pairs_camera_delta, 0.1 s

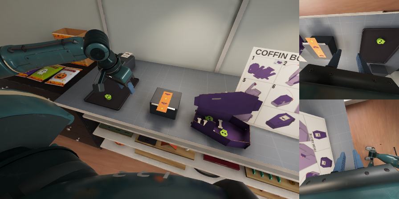R 527 101 319, 15 79 60, -31 61 -73, 24. L -93 -46 519, 21 45 87, -83 -39 41, 47. Base. Head 31 45. Camera 1309, 0 -71 -70

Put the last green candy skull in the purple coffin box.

R: position x=+0 y=+0 z=+0 | L: position x=-52 y=-5 z=+33 rotation rx=+0.0 ry=+1.8 rz=+1.8 | base forward=+0 left=+0 turn_left=+0.0
